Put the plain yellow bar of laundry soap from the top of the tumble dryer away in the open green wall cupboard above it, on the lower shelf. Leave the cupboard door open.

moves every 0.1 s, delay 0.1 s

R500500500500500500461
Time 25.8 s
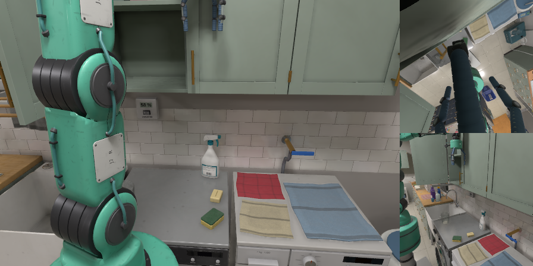C523 R506501482500600500599500512128e452452369

R500502498
R500507496501500500500
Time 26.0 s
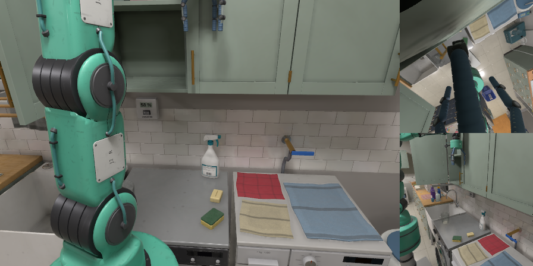C523 R506501481500600500599500512127e452452369

R500516492502500499500
R500525487503499499500
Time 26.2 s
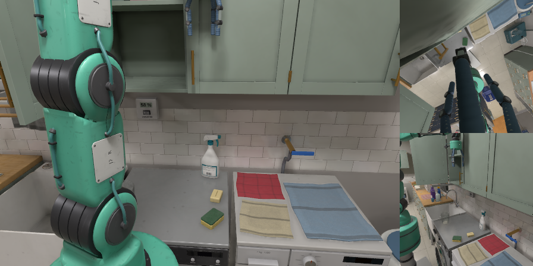C523 R506503480500600501599500512090e451452367

R501535484503499499500
R502543482504499499500
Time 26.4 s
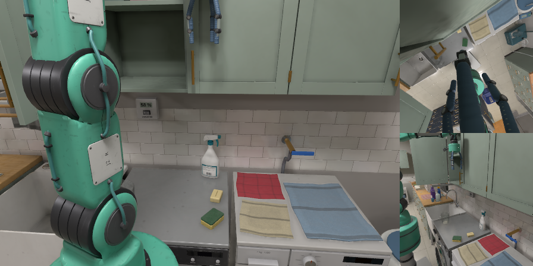C523 R506510477501600503599499512089e449452363

R502548483505499498500
R502549485505499498500
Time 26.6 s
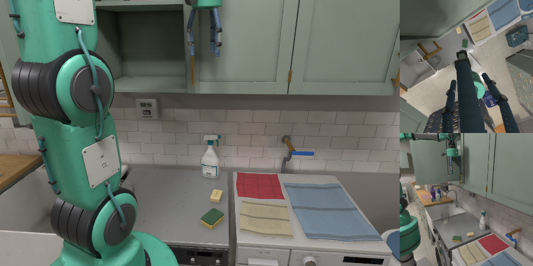C523 R506520474502600506599497513089e446452357

R502550490504499498500
R503552494504499498500
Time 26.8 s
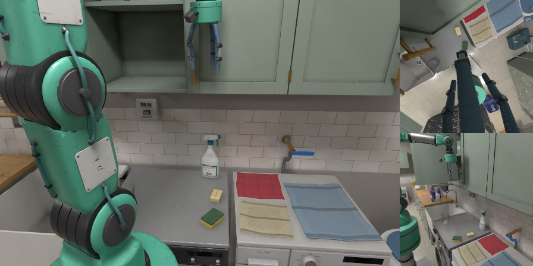C523 R506531470503599510599495514089e443452352

R502552497505499498500
R502551499505499498500
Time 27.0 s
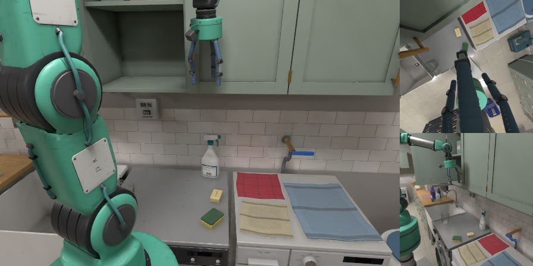C523 R507543470504599513599494514089e442452350

R503551504505499498500
R504552507505499498500
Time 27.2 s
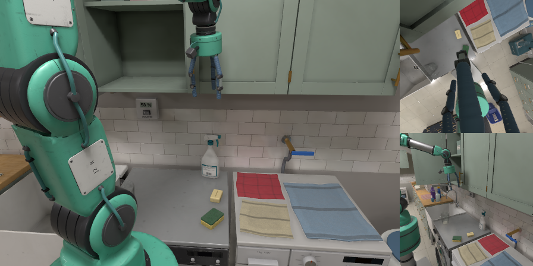C523 R507555470506598517599492515089e442452349

R504550509505499498500
R503550512505499498500
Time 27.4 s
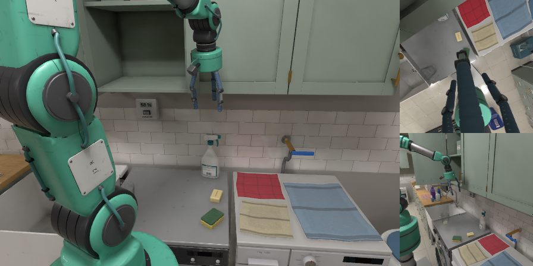C523 R508566471507598520598490515089e443453351

R504550515505499498500
R504550516505499498500
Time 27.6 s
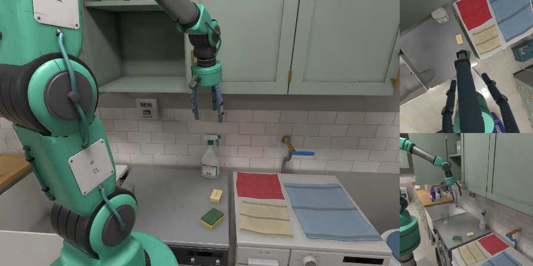C523 R509577474508597523598488516089e445453354

R504549517505499499500
R504549519506499498500
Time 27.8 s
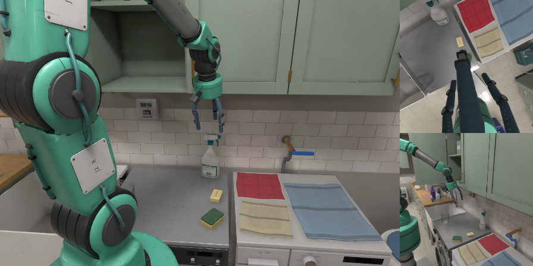C523 R510588477509596526598487516089e448454360

R504549520506499498500
R503548519506499498500
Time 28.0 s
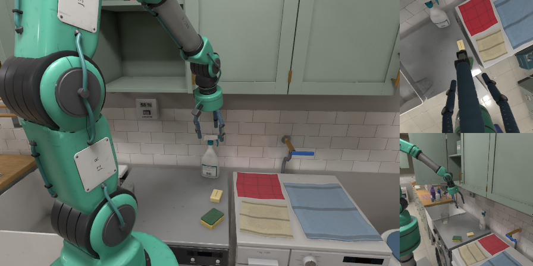C523 R511599482510595530597485516089e452455367

R504548520505499498500
R504549520505499498500
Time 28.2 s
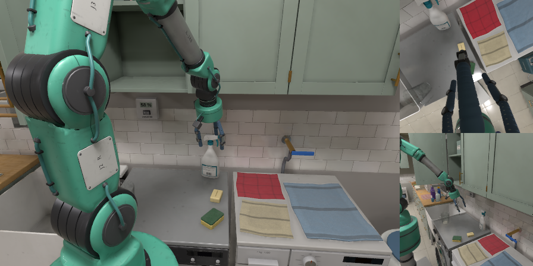C523 R512610486511594534597483516089e456457374

R504549521506499498500e521515541
R503548520506499499500e520518542
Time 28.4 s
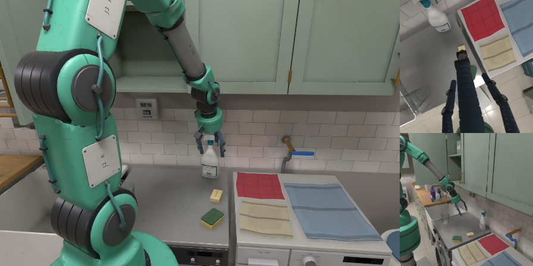C523 R513621490512592537597481517089e460460383

R504545518505499499500
R504543516505499498500
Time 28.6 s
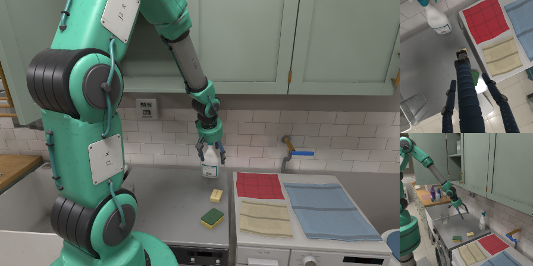C523 R514631494512591540597480516089e465463392

R503540516505499498500
R502542516504499498500
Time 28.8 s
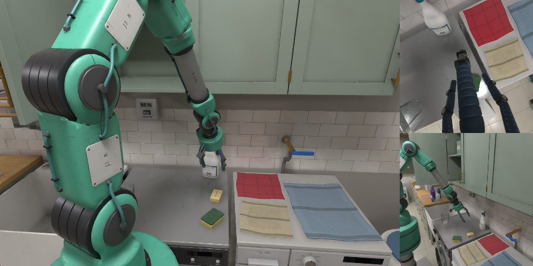C523 R515641497513589543596478517089e468470397

R503545518504499499500
R503547517
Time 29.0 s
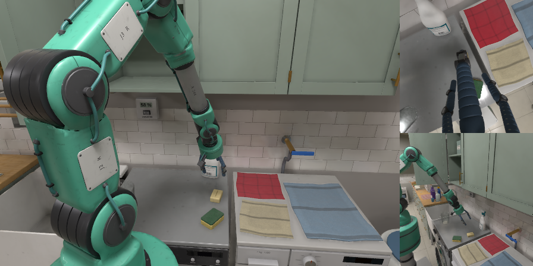C523 R516651501514588545596476517089e469480400

R503547516503500499500
R503545515
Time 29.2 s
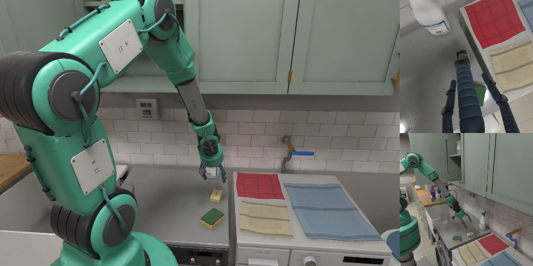C523 R517661504514588546596476516089e470491401

R501539512e504538512
R501531510
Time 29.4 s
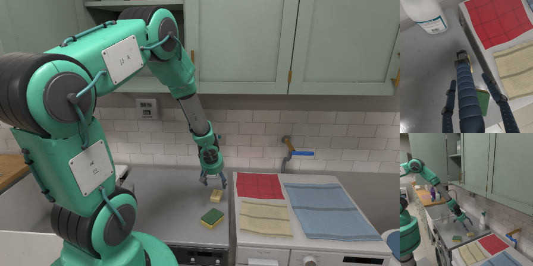C523 R517671506515587547595475516089e470502403

R501525509
R500515505
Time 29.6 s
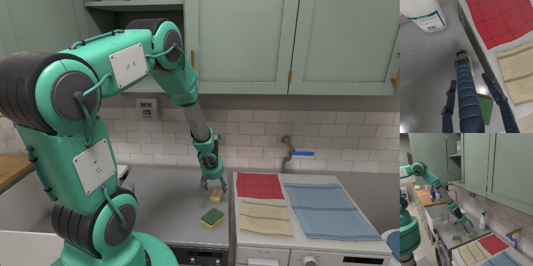C523 R518678508515587547595475516089e472508406

R501509504
R501504503
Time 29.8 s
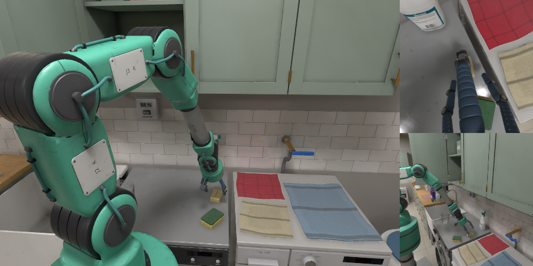C523 R518681509515587547595475516089e472513407

hold
hold
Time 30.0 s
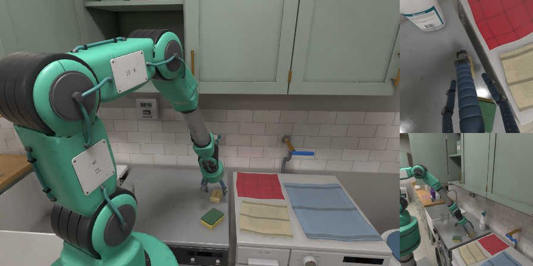C523 R518681509515587547595475516089e472514407

hold
R500503503
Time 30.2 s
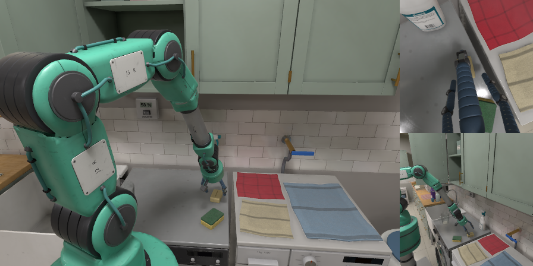C523 R518681509515587547595475516089e472514407

R500508505
R501516508
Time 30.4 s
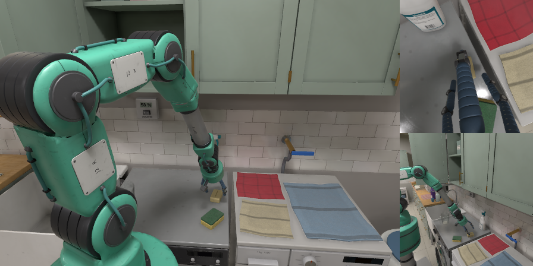C523 R518682510515587548595475516089e472515407

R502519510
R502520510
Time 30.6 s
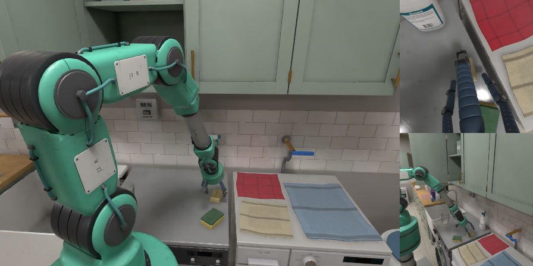C523 R518686512515587547595475516089e473518409

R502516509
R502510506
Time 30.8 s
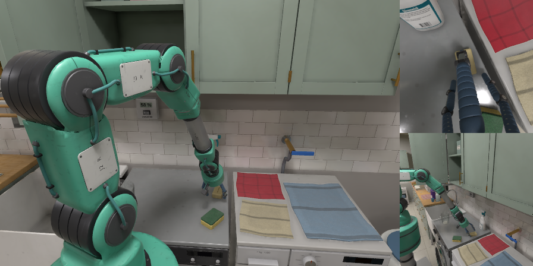C523 R519691514515587547595475516089e474522412

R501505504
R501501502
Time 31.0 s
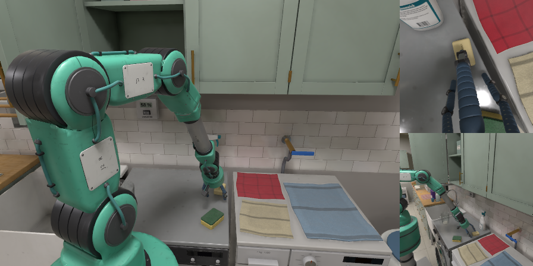C523 R519693515515587547595475516089e474525413

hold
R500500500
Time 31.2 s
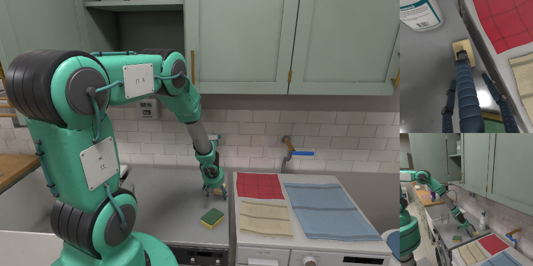C523 R519693516515587548595475516089e474525413

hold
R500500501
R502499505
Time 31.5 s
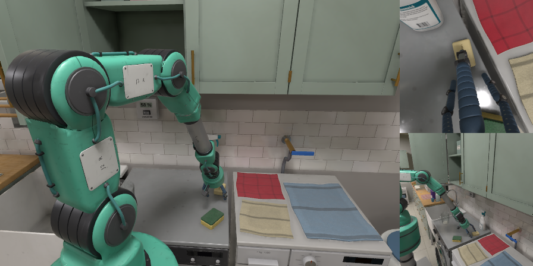C523 R519693516515587548595475516089e474526413

R504498511
R507495520
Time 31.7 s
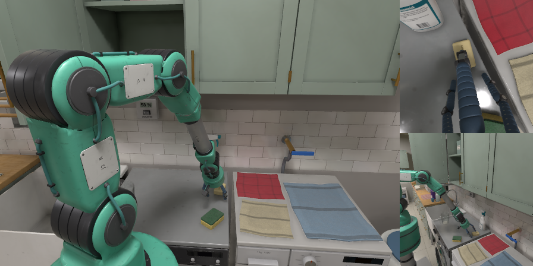C523 R520693517515587548595475516089e475526414

R509494527
R509497527
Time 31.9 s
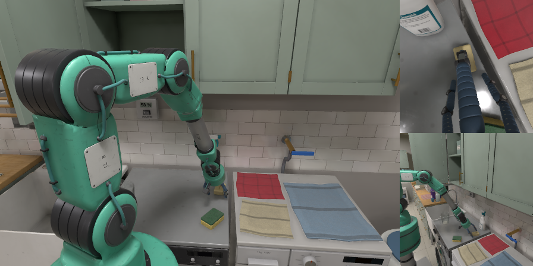C523 R521692521515587548595475516089e476525418

R507502522
R504504515
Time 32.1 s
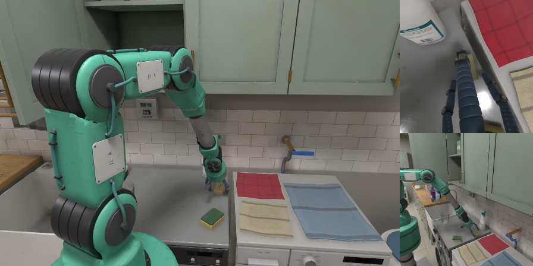C523 R523691527515587547596475516089e479524424

R502504508
R501502503
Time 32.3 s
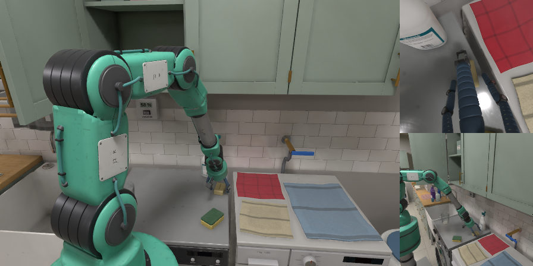C523 R524693530515587547595475516089e480525427

hold
hold
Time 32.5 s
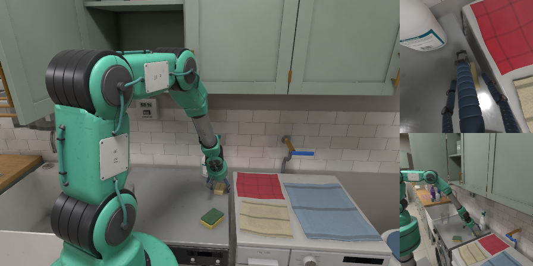C523 R525693531515587547595475516089e481526428

R500499500
hold
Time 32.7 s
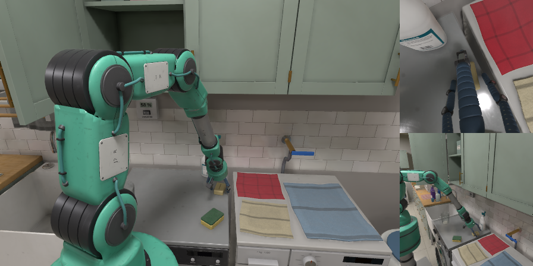C523 R525693531515587548595475516089e480526427

hold
R500500500500500500464
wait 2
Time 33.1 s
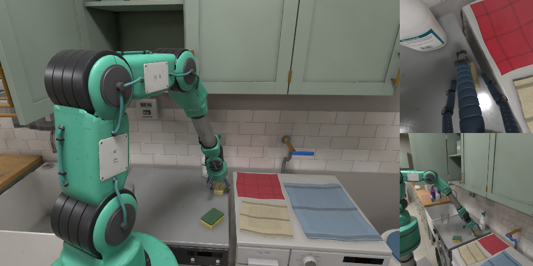C523 R525693531515587548595475516089e480526427

R500499500
hold
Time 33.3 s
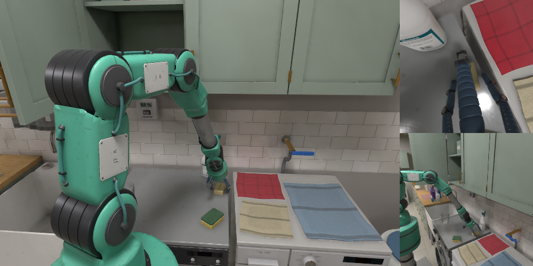C523 R525693531515587548595475516084e480526427

hold
hold
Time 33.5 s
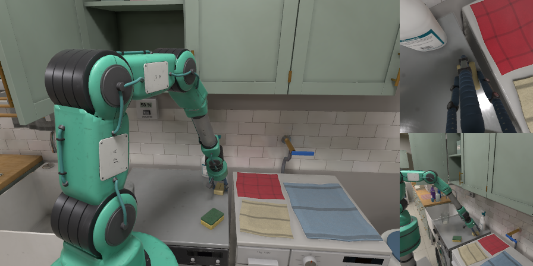C523 R525693531515587548595475516060e480526428

hold
R500497500500500500493
R500494500500500500504
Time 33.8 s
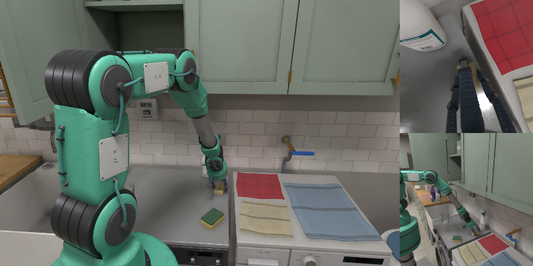C523 R525693531515587548595475516059e480526428

R500487498
R499480494
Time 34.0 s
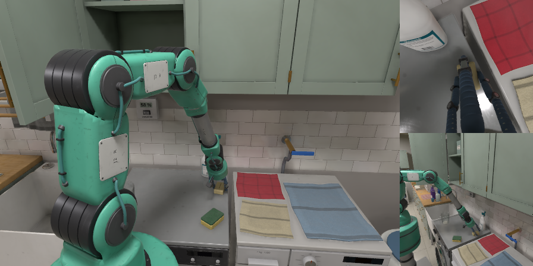C523 R525691531515587548595475516059e480525427

R499476491
R500478490
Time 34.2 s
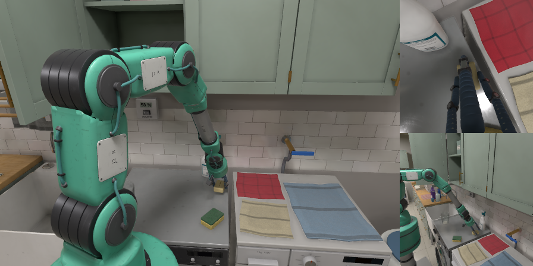C523 R524687529515587548595475516060e480521426

R500485490
R500490493
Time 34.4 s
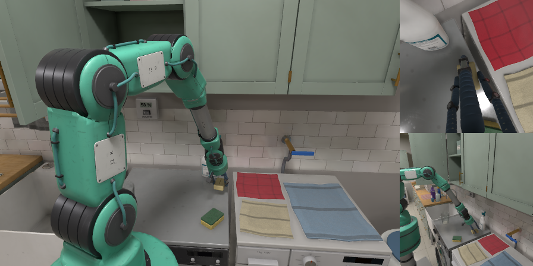C523 R524682527515587548595475516060e479517424

R499495495
hold
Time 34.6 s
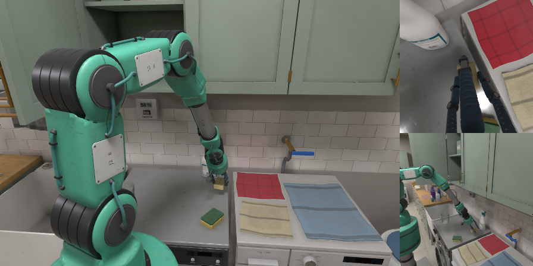C523 R524681526515587548595475516060e479515422

hold
hold
R500495497
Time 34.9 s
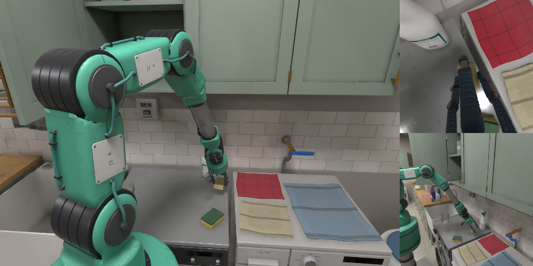C523 R524681525515587548595475516060e479514422

R499488493
R497478488
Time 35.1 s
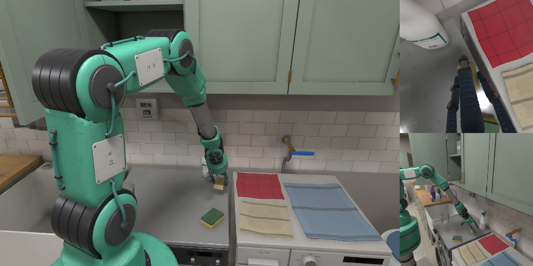C523 R524680525515587548595475516060e478513421

R494470484
R490461480500499500500
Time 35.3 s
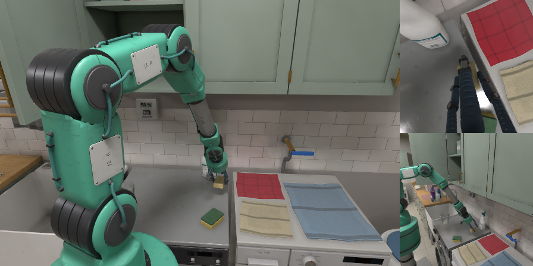C523 R523676523515587548595475516060e477510418

R486456477
R483454477499498501500
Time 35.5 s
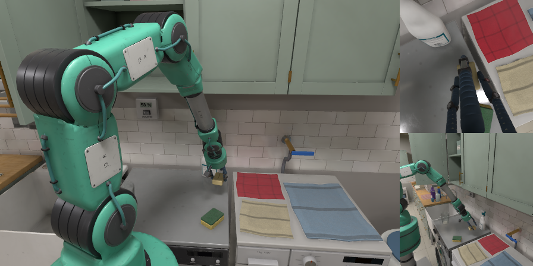C523 R521668518515586548595474516060e475503413

R480454478499496501500
R479455478499495500500
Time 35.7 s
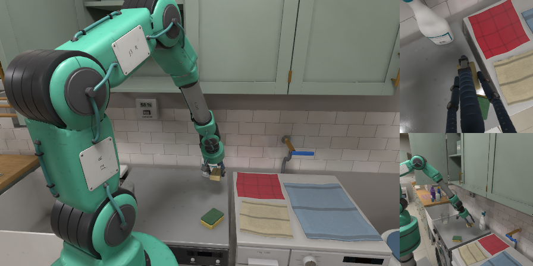C523 R517657513514586549595475517060e471493407

R477455479499495500500
R476456481499495501500
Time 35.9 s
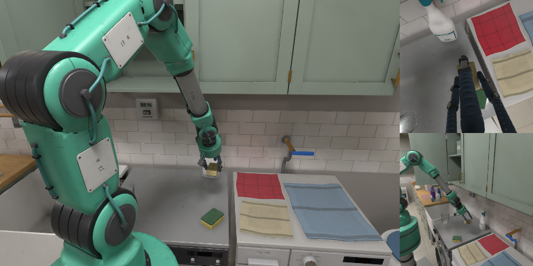C523 R513648509513586549594474521060e468484401

R475456482499494501500
R474455482499494501500
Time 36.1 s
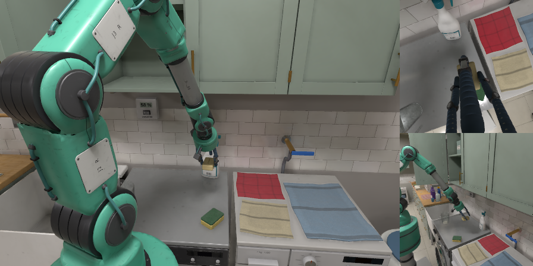C523 R508638505511586549594474524060e464476394

R473455483500495500500
R473456484500495500500
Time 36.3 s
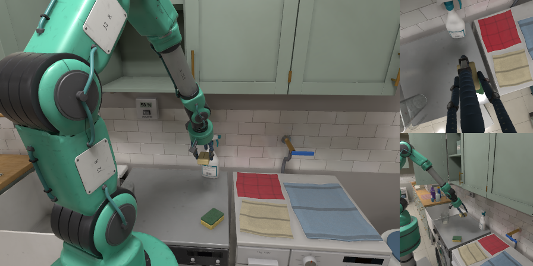C523 R502628501509586550592475528060e460469387

R472455485499495501500
R472455486499496501500
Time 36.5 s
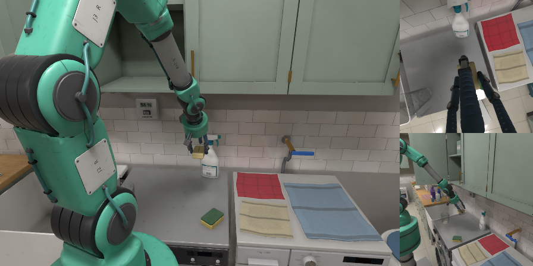C523 R496619497507586550591474531060e455463378

R471455487
R470454488500498501500
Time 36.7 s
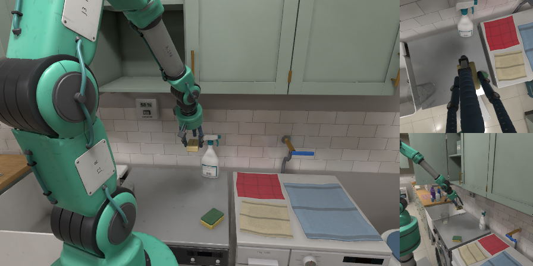C523 R490609494506586550590474534060e451459370

R470455490
R470455491
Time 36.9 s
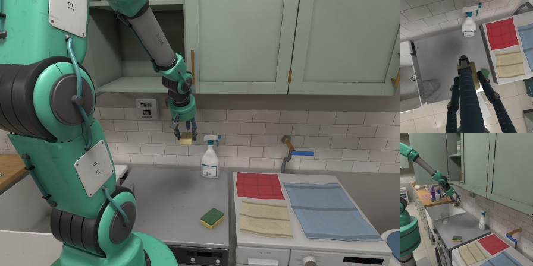C523 R483599491505586550590474535060e447456360

R469454492
R469454495
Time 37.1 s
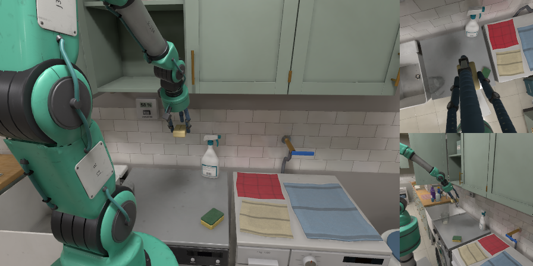C523 R477590490505586550590475535060e443455350

R469455497
R469454500
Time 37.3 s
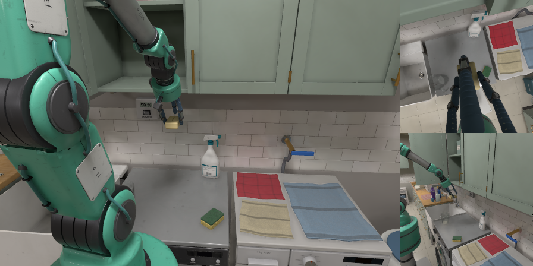C523 R470580488505586550590474535060e442455342

R469454502
R469455507
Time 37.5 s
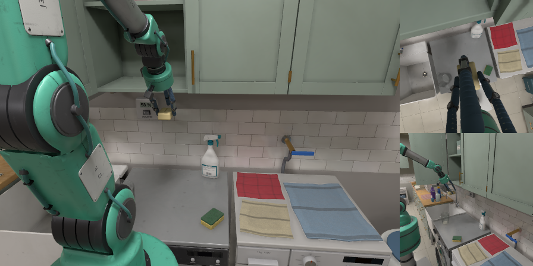C523 R464570488505586550590474535060e442455335

R469455512
R471457520
